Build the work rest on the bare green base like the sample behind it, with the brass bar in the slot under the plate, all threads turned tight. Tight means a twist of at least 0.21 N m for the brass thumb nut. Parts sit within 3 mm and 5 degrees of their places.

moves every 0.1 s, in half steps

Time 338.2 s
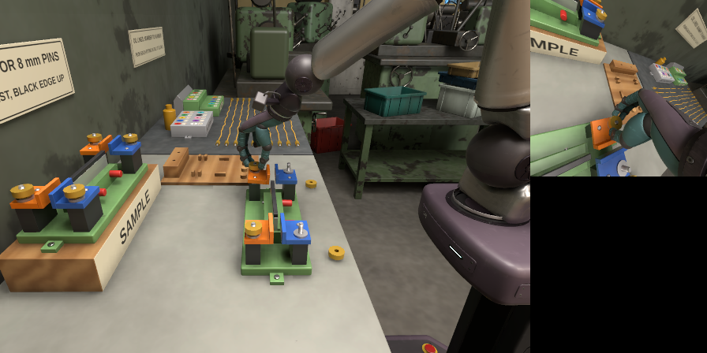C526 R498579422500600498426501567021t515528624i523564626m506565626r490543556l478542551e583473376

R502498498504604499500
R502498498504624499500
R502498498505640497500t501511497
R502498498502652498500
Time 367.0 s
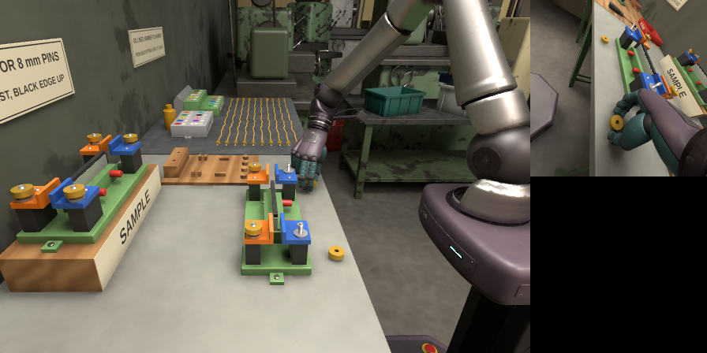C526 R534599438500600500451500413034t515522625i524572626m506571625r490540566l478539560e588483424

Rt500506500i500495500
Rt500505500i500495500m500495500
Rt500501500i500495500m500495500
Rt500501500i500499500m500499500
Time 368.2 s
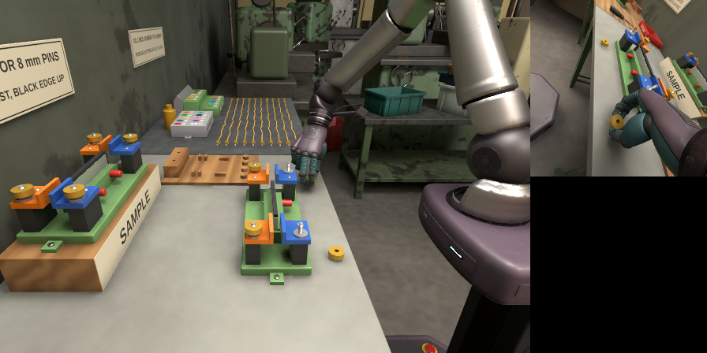C526 R534596438500600500454500411022t515529624i524566625m506566625r490540561l479540555e588482422

R472400471500442500500
R457396455500428500500t501514496r500501497l500501498
R444404444500422500500
R437418437500422498500
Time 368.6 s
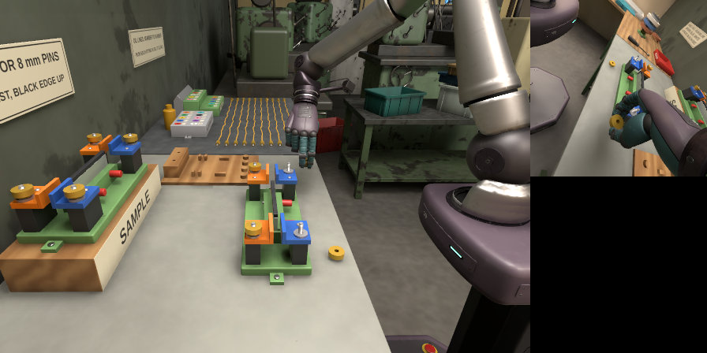C526 R528580433499600500489500401022t515529624i524566625m506566625r490541557l479540552e586480417

R441438440500430498500r500501499l500501499
R450458447500444498500
R464480462500460500500
R479502476500474500500r499501499l500501499
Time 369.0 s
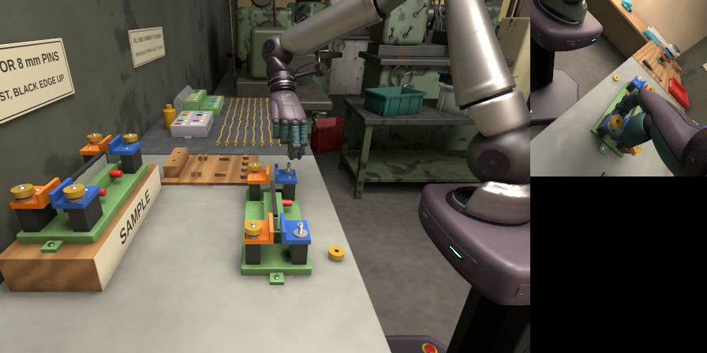C526 R519572424500600500523500403022t515529624i524566625m506566625r490541557l478541551e580482416

R492514489
hold
hold
hold
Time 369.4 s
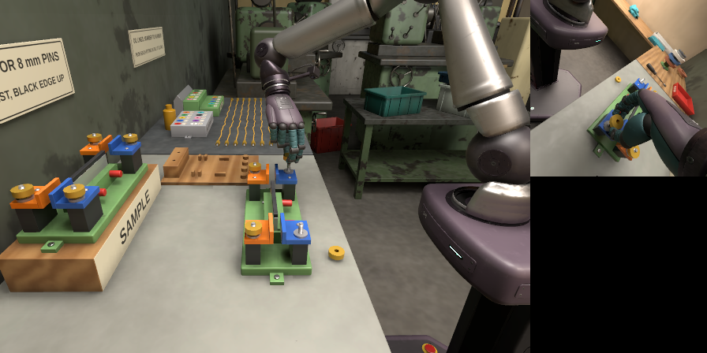C526 R518574423500600500529500404022t515529624i524566625m506566625r490542556l478542551e578483417

R502500500
hold
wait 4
R502500500
R502504502
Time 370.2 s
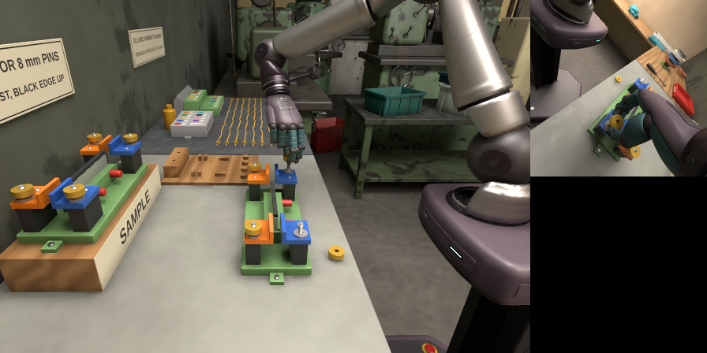C526 R518574423500600500528500404022t515529624i524566625m506566625r490542556l478542551e578483417

hold
R502504502
hold
R502502500500496500500
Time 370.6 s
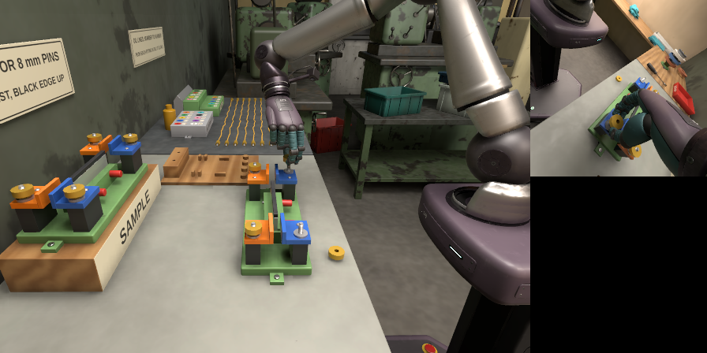C526 R518575423500600500529500404022t515529624i524566625m506566625r490542556l478542551e578483417

R500504500500476500500
R500506500500454500500
R500508498500438500500
R500508500500434500500
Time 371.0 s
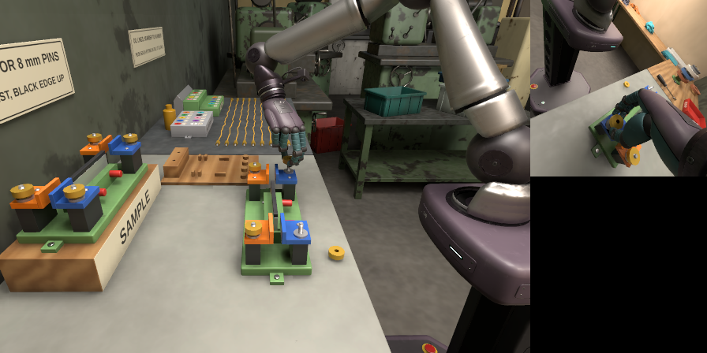C526 R517576423500600500551500414022t515529624i524566625m506566625r490542556l478542551e575485419

R500504500500450500500
hold
R502500500500488500500
hold
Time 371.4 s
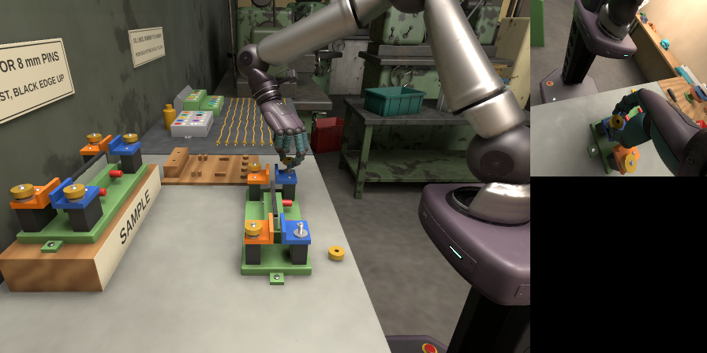C526 R517577423500600500565500424022t515529624i524566625m506566625r490542556l478542551e572487419

hold
hold
R502506500t501513497m500493497r500501500
R502512498
R502516498
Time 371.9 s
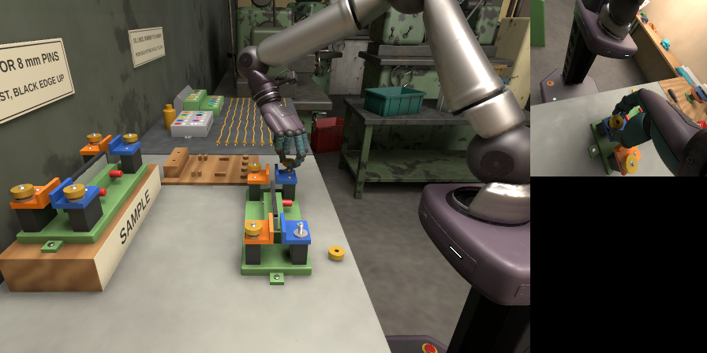C526 R517578423500600500565500424022t515529624i524565625m506566625r490543556l478542551e572487419

R502516500500508500500
R504510501500546500500
R506504501500592500500
R506502499500626502500
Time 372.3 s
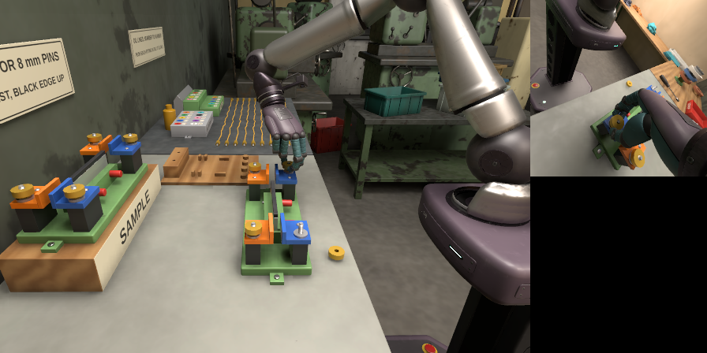C526 R518579423500600500541500409021t514529624i524564625m506566625r490543556l478542551e573486420

R504502499500644502500
R504502499500650500500
R504500499500652500500
R502500498500654500500t504512497i499495499
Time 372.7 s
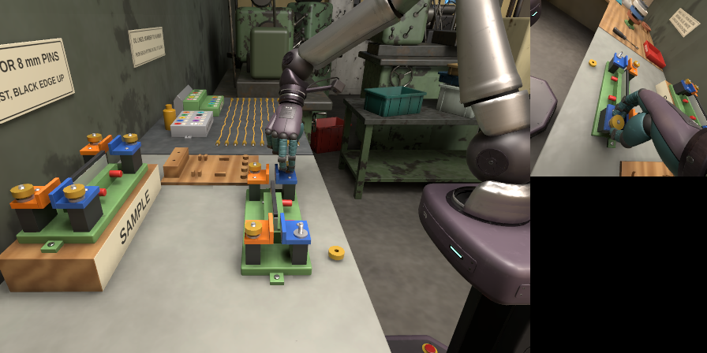C526 R518579423500600500461501408021t513529624i524564625m506566624r490543556l478542551e585479414

R502500498500654502500
R504502499500654502500
R504502499500650502500
R504502499500630502500
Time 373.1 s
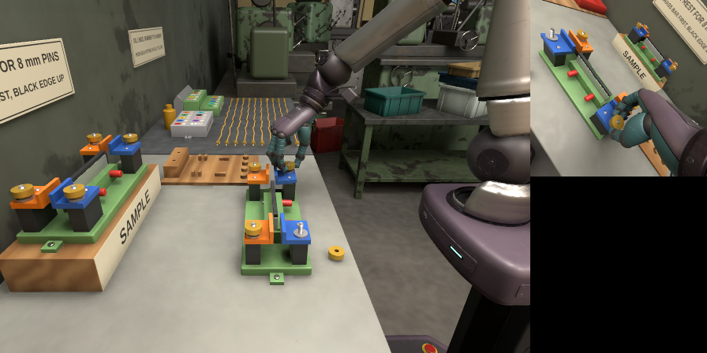C526 R518579422501600500405501468021t515529624i524564625m506566624r490543556l478542551e597471399

R504500499500608502500
R504502499500592500500
R504502499500580500500
R502502498502564500500
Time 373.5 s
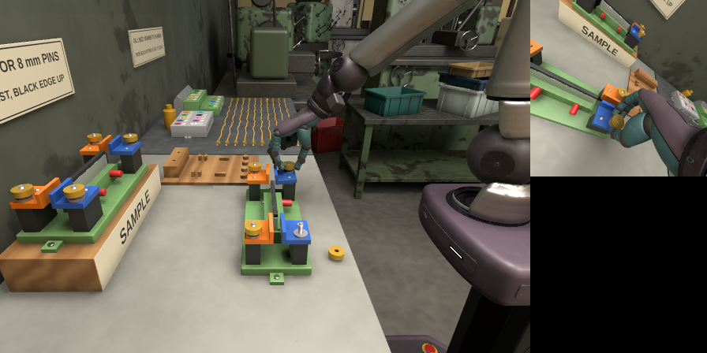C526 R518580422501600500402501519021t516530624i524565625m506567625r490543556l478542551e602469388

R502502498502552500500e501498466
R502502498500544500500t501510497i499493498
R502502498500540500500
R502502498500538500500
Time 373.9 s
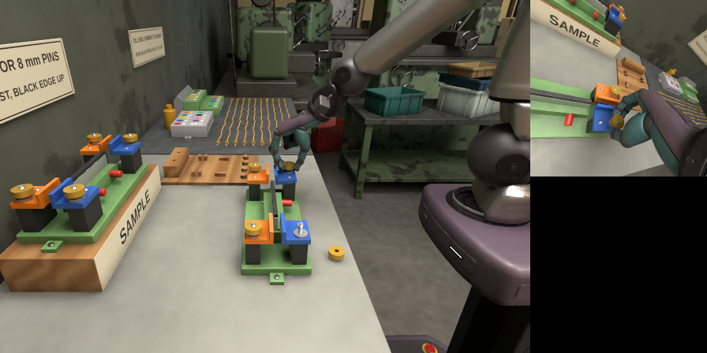C526 R518580422500600500410500543021t515530624i524565625m506567625r490543556l478542551e603469384

R502502498500538500500
R502502498500538498500
R502502498500542498500
R502502500500552498500
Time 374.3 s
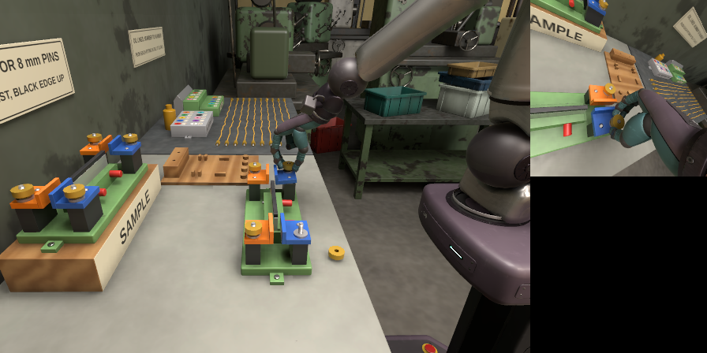C526 R518580422500600499421500562021t515530624i524565625m506568625r490543556l478542551e601469380

R502502500502560498500e472504461
R502500500502566498500
R502500500504572499500
R502500500502594498500
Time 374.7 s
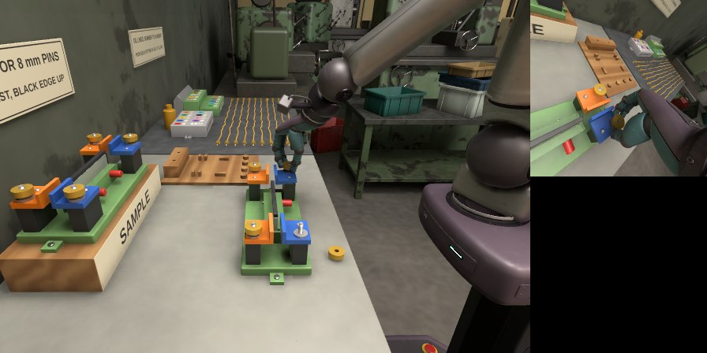C526 R517580422499600499449500586021t515530624i524565625m506568625r490543556l478542551e597470374

R502500502502620498500
R500500502502640498500
R500502500501648496500
R500502500500650498500
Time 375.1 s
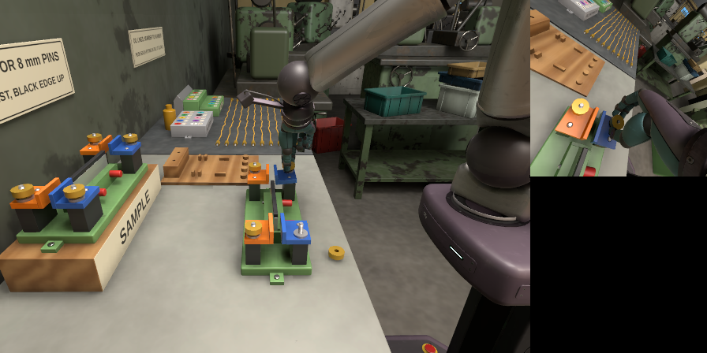C526 R517580422499600500523500597021t516529624i524564625m506566624r490543556l478542551e581475363

R500502500498650498500
R502502500498650500500
R502502500498642500500
R500502498498602498500
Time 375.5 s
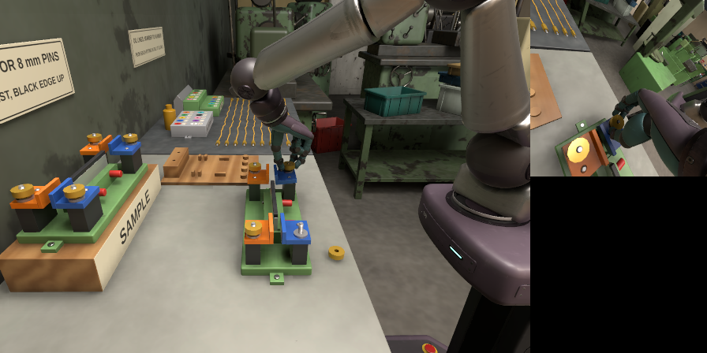C526 R517580423499600501587500550021t516529624i524564625m506566624r490543556l478542551e561487360

R500500498498556498500
hold
Rt499511497
hold
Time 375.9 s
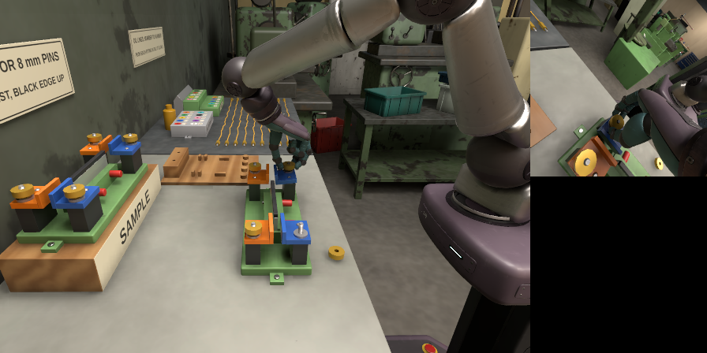C526 R517580423500600501594499535021t516529624i524564625m506566624r490543556l478542551e555491361

hold
Rt500506499i499497499m500497499
R500496498500490502500t501500500i500499500m500499500
R501492496500452502500t500498500i500502500m500502500
R503490496500406502500t500496500i500503500m500503500
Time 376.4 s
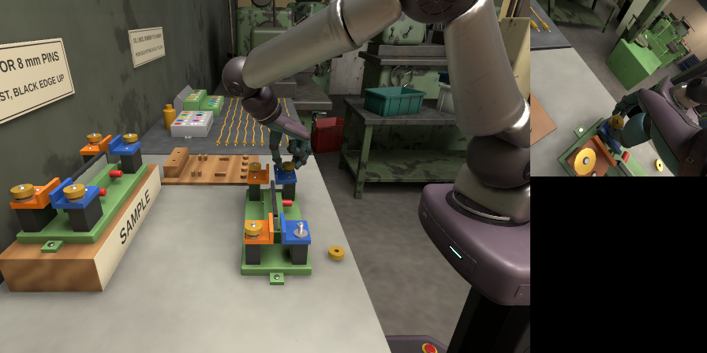C526 R517579423500600500591500541023t517529624i524566625m506568625r490543556l478542551e556490361

R503488494500372500500i500503500
R503490496500354500500
R503494496500346498500m500499500
R503496496500344498500t500499500
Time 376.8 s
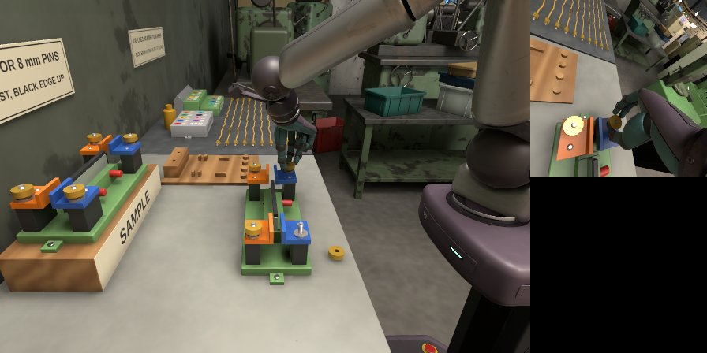C526 R517578422500600500542500591029t516525624i524569625m506570625r490543556l478542551e574479360

R503498494500344500500t499498500i500501500m500499500r500499502l500500503
R503500492500348500500m500501500r500498506l500499504
R503500492502368502500r500499505l501497506
R503500492502394502500r500497504l501498503
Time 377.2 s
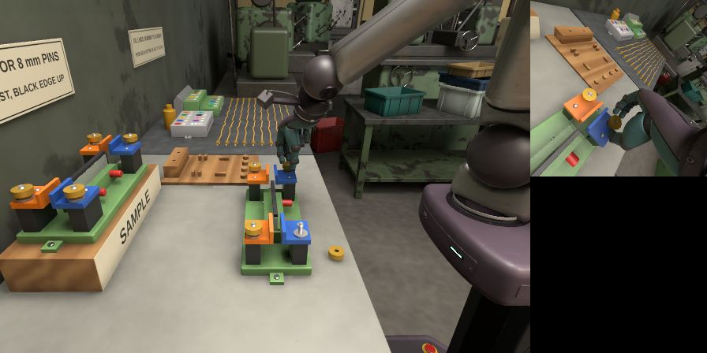C526 R518578422501600499463501593031t516524624i524570625m506570625r490541561l478541555e594471371

R503500494502412502500r500498503l500500502
R505500497500424500500r500499503l501499503
R504498499500434502500m500500501
R502498500500444502500
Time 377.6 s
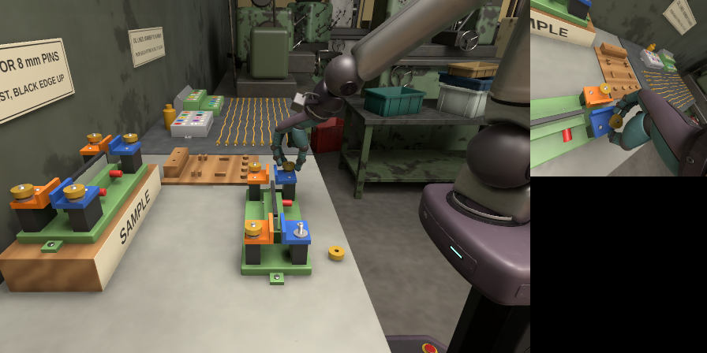C526 R518578421501600499426501567032t515524624i524571625m506571625r490539564l479539558e601469378

R502498500502452502500r500501501l500500501
R502498502502456500500m500498500r500501501
R502498502502458500500m500497499
R504498503502458500500
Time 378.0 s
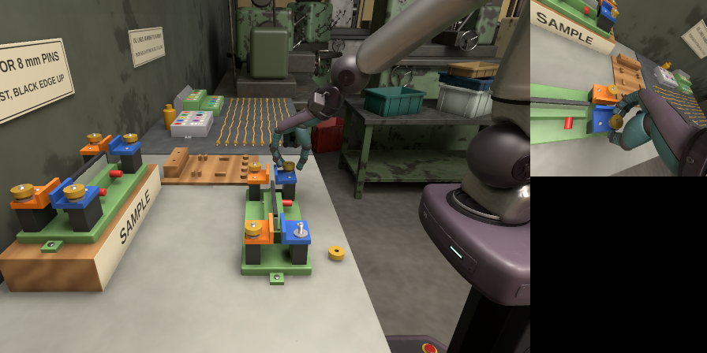C526 R518578422501600500411501546032t515524624i524570625m506572626r490540565l479539559e603469381

R502498500500458502500m500497499e504500523
R502498500500456502500
R502498500500444502500
R502496500500434502500e488502537
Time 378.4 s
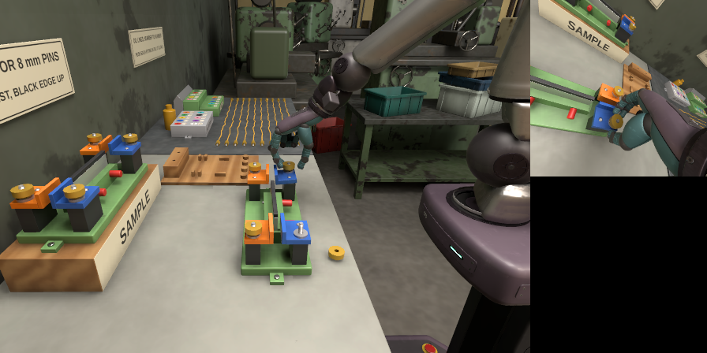C526 R519578422501600500403501523032t515524624i524570625m506571626r490540565l478539559e603469384

R500496500500426502500
R500496502500414502500
R502498502500392502500m501497499
R501498504500372502500
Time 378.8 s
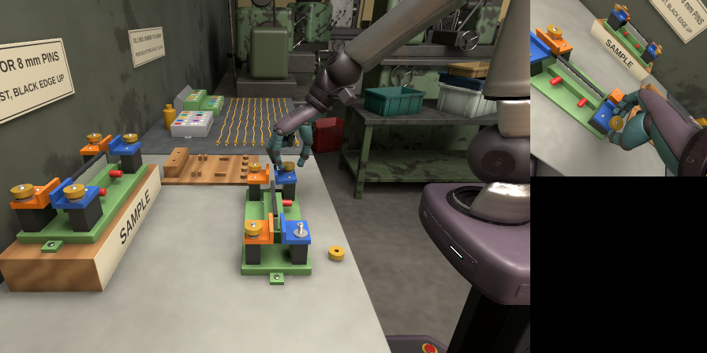C526 R518578422501600500403501477031t515524624i524570625m506570625r490540565l478539559e599470392

R503498507500358502500e434534597
R503500507498352500500m500501500
R503500507498350500500
R501500506498348500500
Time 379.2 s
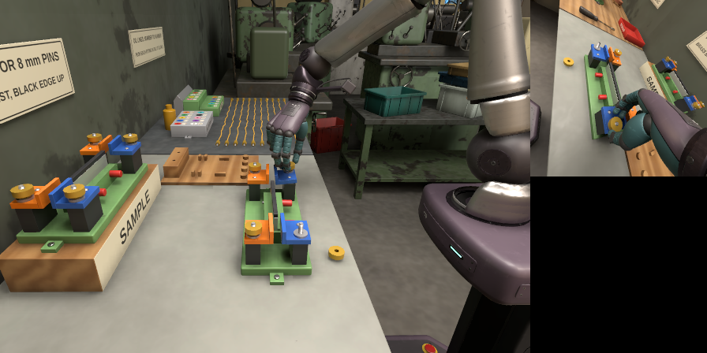C526 R518578422500600500449500414031t515524624i524570625m507569625r490540565l478539559e588475407

R501502504500348498500
R499502504500348498500r500500501
R498504502500350498500
R498502502500368498500
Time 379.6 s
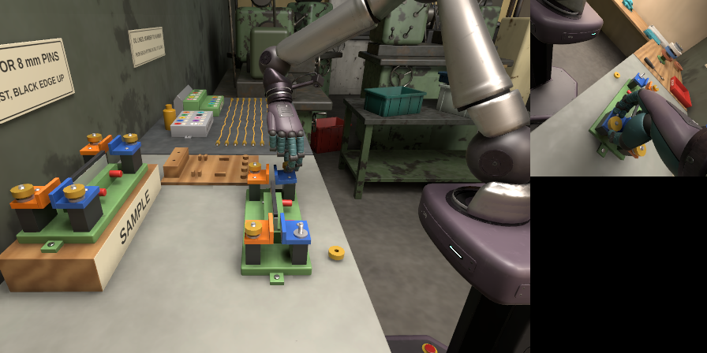C526 R518578423499600500531500405031t515524624i524570625m507570625r490540566l478539559e576484416

R498502500500410498500
R500500500
hold
hold
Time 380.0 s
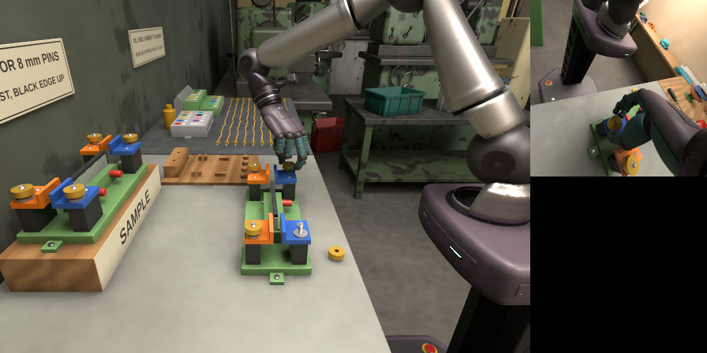C526 R518579423500600500565500424031t515524624i524570625m507570625r490540566l478539559e570487417

hold
Rt500503500i500496500m500497500
Rt500504500i500495500m500496500
Rt500504500i500495500m500496500
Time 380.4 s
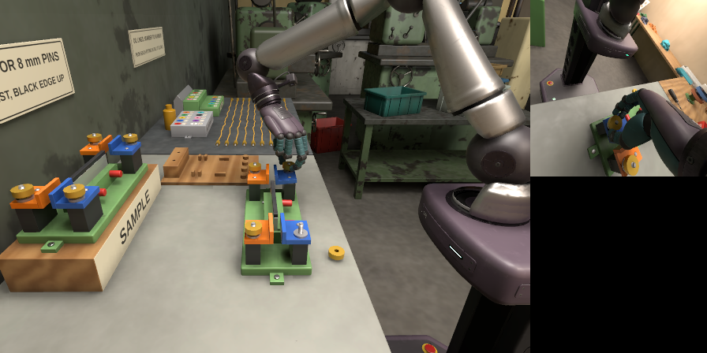C526 R517579423500600500565500424026t516526624i524566625m507567625r490540566l478539559e570487417

Rt499501500i500495500m500496500
Rt499499500i500495500m500498500
Rt500504499i499498499r500500499
Rt501510498i499497499m499497499r500500497l500500498
Rt501515496i499495498m499495498l501500497
R502498500500502500500t501513497r500500497
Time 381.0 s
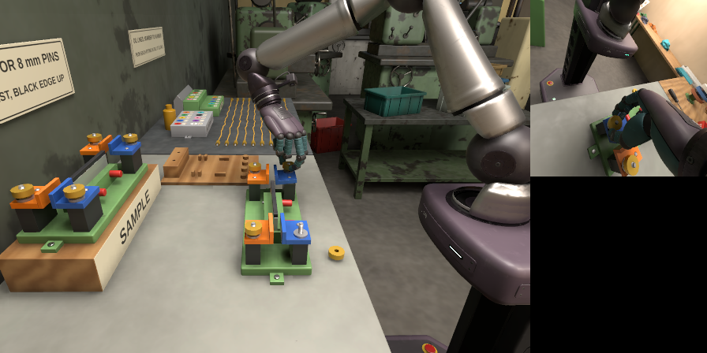C526 R517579423500600500565500424023t515527624i524565625m506565625r490540564l478539558e570487417

R502498498500538500500t501513497i499493498m500494498r500500497l501501497
R504498499500584500500r500500497
R504498499502622500500r500500497l500500498
R504498499500640502500r500500497l500500498
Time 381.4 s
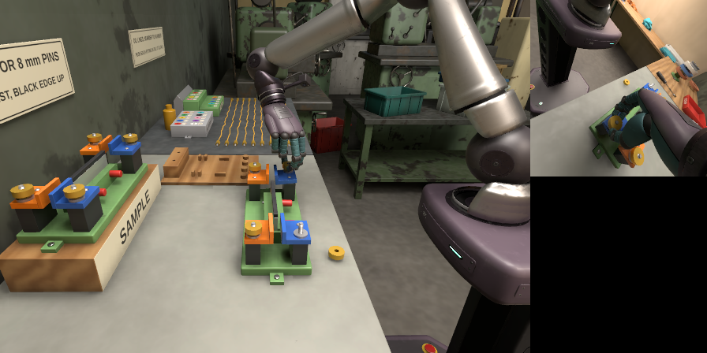C526 R518579423500600500535500406022t515527624i524564625m506565625r490540561l479540555e574484417

R504498499500648502500
R502498498500650502500r500501497l500501498
R502498498500652500500
R502498498500652500500
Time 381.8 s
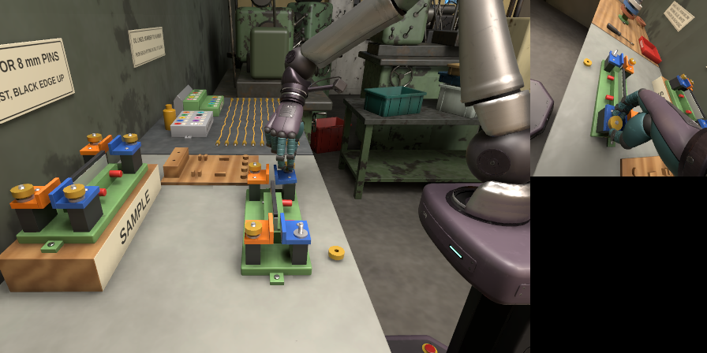C526 R518579423500600501455501411022t514527624i524563625m506565625r490541558l478541552e587476409

R502498498500652502500t503514497i499495499r500501499l500501499
R504498499500650502500
R504498499500634502500
R504500499500612502500r499501499
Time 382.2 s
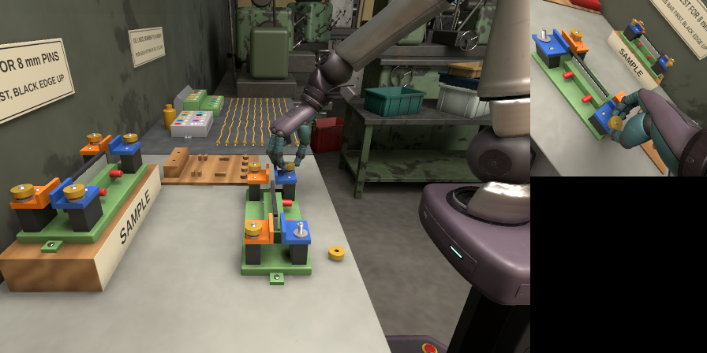C526 R518579422501600500407501464022t514527624i524564625m506565625r490542557l478541552e598470394

R504500501502594502500
R504500501502582500500
R502500498502568500500
R502500498502556500500t502510497i498493498m499492497r500501499l500500499e507498467
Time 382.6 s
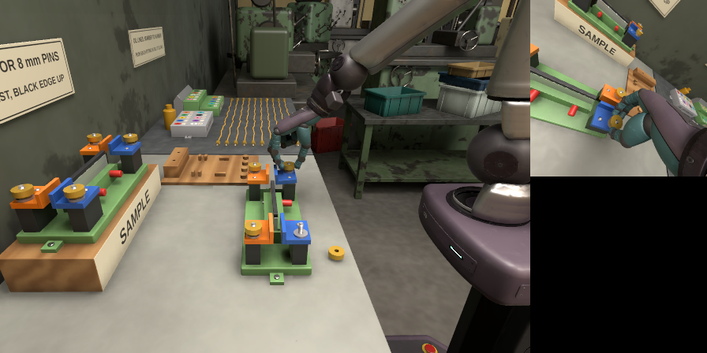C526 R518579422501600500402501521021t515529624i524565626m506567625r489542556l478542551e603469387

R502500500502546502500
R502500498502542500500
R502500500500540500500
R502500500500540500500
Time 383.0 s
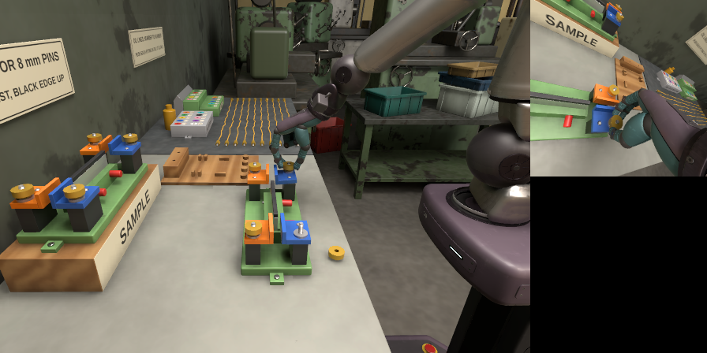C526 R518579422500600500411500545021t516529624i523565626m506566625r490543555l478542551e603469382

R502500500500540500500
R502500500502546498500e485502469
R502500500502554498500
R502498500502560498500
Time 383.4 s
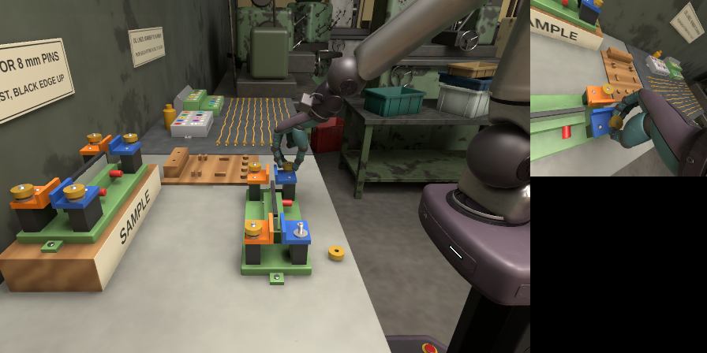C526 R518579422500600499425501566021t515529624i523565626m506566625r490543555l478542551e601469379

R502498500504566499500
R502498500504572499500
R502500502502596498500
R502498502502620498500
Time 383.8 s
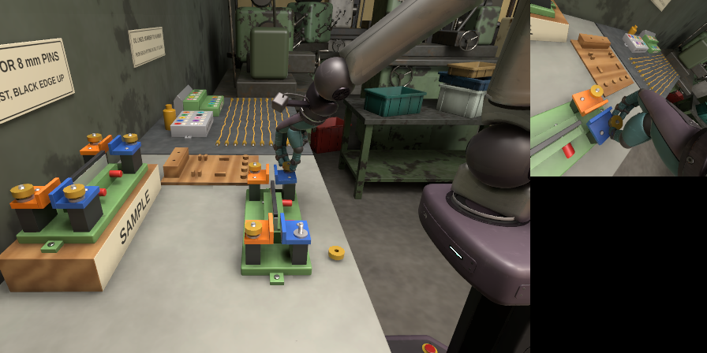C526 R517579422499600499457501590021t516529624i523565626m506566625r490543555l478542551e595470373

R502498500502638498500
R502498500502646498500t499507498i500495498m501495498e376552440
R502500498500650498500t499508498
R502500498500650498500t499509497i499494498
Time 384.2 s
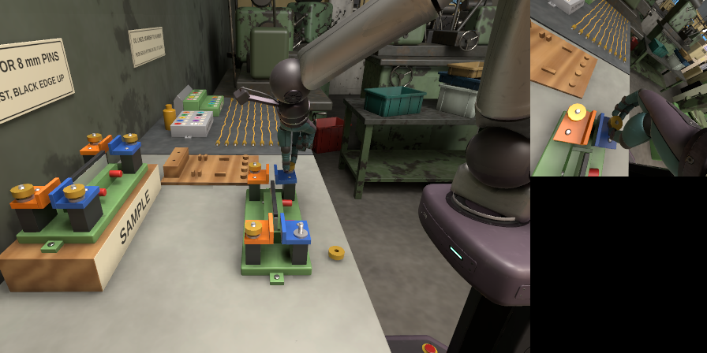C526 R517579423499600500534500594022t515528624i524564625m507565625r490543555l478542551e576477362

R502500498498650500500t500511497m500494498
R502500498498638500500t501512497
R502500498498598500500
R503498496498554498500
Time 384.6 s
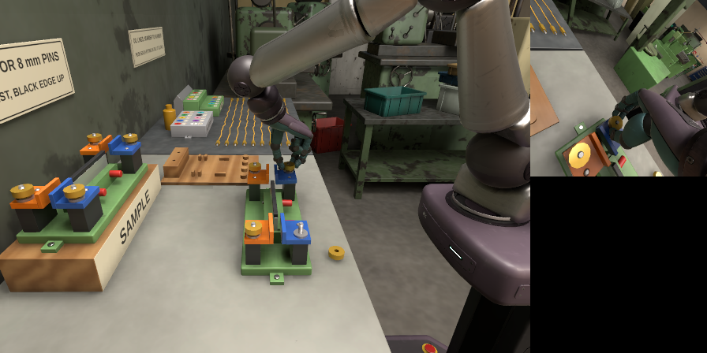C526 R517579423499600501590500544021t515528624i524564625m507566625r490543555l478542551e558488362

Rt500507498i499496499m499495498
Rt500508498i499495499m499494498
Rt500510498i499494499
hold
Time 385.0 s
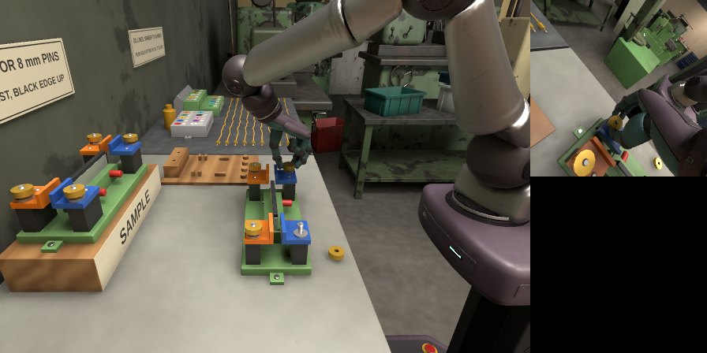C526 R517579423500600500594500535022t516528624i524564626m506566625r490543555l478542551e556489363

Rt500505499i499497499m500497499
R502496498t500499500i500501500m500501500
R502494498500468500500t500497500i500503500m500503500
R502494498500424500500t500496500i500504500m500504500
R502494498500384500500
